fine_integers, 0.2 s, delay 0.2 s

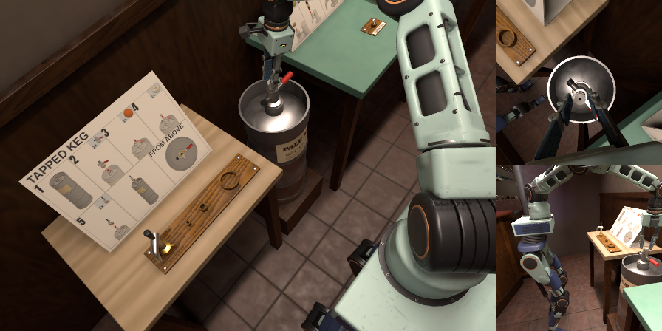R 606 -268 135, 7 15 -99, 91 -42 0, 34. Base. Camera 103 259 894, 41 -30 -86, -74 -66 -12
60595,-26816,13535,-25714,-16358,-2099,3415,0,0,0

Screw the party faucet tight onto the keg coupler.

60409,-25779,14927,-25682,-16413,-2115,5620,-10,12,0
